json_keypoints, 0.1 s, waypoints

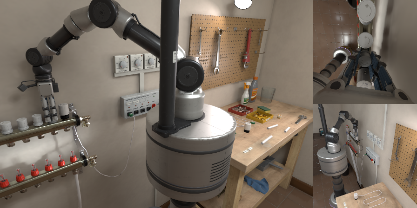R 450 405 315, 0 0 -100, 98 -20 0, 32. Camera -477 547 689, 73 -58 -36, -62 -79 2
{"arm": {"points": [449.8, 405.7, 435.2, 424.8, 410.6, 315.1, 475.5, 400.2, 315.3]}}

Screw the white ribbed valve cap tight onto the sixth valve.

{"arm": {"points": [449.1, 405.8, 435.5, 427.0, 416.4, 315.4, 471.7, 394.2, 315.6]}}
